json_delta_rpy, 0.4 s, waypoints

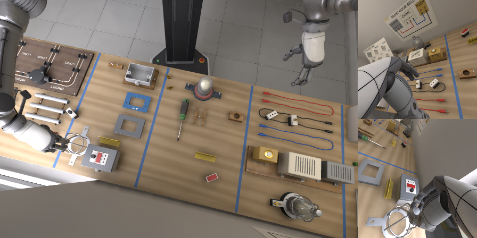R 747 -477 983, 0 0 -100, 65 76 0, 14, tips 16 32 134, 26 62 136, 6 62 135, -11 44 66. L 514 378 1082, -1 0 -100, -97 -26 0, 87, tips 10 1 134, 26 -102 136, 7 -102 135, -11 -44 71. Base. Camera 865 -52 1675, -27 2 -96, 2 100 2

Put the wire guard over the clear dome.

{"right": {"position": {"x": 0.1, "y": 0.3, "z": 7.5}, "rotation": {"roll": -0.1, "pitch": 0.0, "yaw": 0.0}, "grip": 0.00, "thumb": {"thumb_x": 1.6, "thumb_y": 16.5, "thumb_z": -4.9}, "index": {"index_x": -1.9, "index_y": -9.5, "index_z": -3.2}, "middle": {"middle_x": -0.3, "middle_y": -6.9, "middle_z": -2.9}, "ring": {"ring_x": 0.0, "ring_y": 1.2, "ring_z": -4.9}}, "left": {"position": {"x": -0.1, "y": 0.0, "z": 0.0}, "thumb": {"thumb_x": -0.3, "thumb_y": 0.0, "thumb_z": -0.1}, "index": {"index_x": 0.0, "index_y": -0.2, "index_z": 0.0}, "middle": {"middle_x": 0.0, "middle_y": -0.2, "middle_z": 0.0}, "ring": {"ring_x": 0.0, "ring_y": 0.2, "ring_z": -0.6}}}
